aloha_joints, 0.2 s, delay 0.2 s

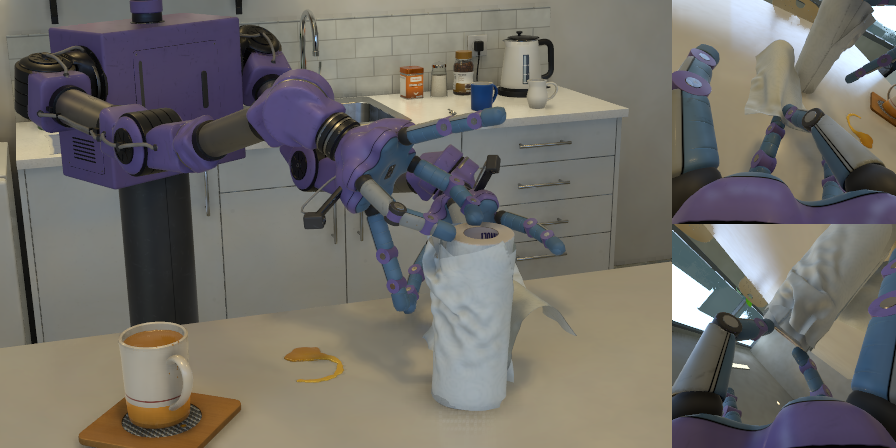R joints 78 6 32 33 -57 -92, 1029 -296 1255, 88 13 -45, -15 99 0, 46, tips 0 -33 179, 146 0 158, 0 33 179, -146 0 158. L joints 54 -17 48 46 -51 125, 925 -99 1107, 71 -62 -33, -4 -50 86, 0, tips 0 10 182, 116 0 177, 1 -6 182, -116 0 177. Camera 1782 -1286 1633, -67 69 -29, 72 69 -2
[0.950, -0.291, 0.831, 0.807, -0.884, 2.180, 0.00, 0.000, 0.010, 0.182, 0.116, 0.000, 0.177, 0.001, -0.006, 0.182, -0.116, 0.000, 0.177, 1.360, 0.100, 0.555, 0.572, -0.990, -1.605, 0.23, 0.000, -0.033, 0.179, 0.146, 0.000, 0.158, 0.000, 0.033, 0.179, -0.146, 0.000, 0.158]

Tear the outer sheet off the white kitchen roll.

[0.915, -0.294, 0.898, 0.788, -0.985, 2.332, 0.00, 0.000, -0.025, 0.156, 0.115, 0.000, 0.177, 0.000, 0.043, 0.144, -0.115, 0.000, 0.178, 1.359, 0.100, 0.538, 0.559, -0.991, -1.615, 0.16, 0.000, -0.033, 0.178, 0.146, 0.000, 0.158, 0.017, 0.025, 0.174, -0.146, 0.000, 0.158]
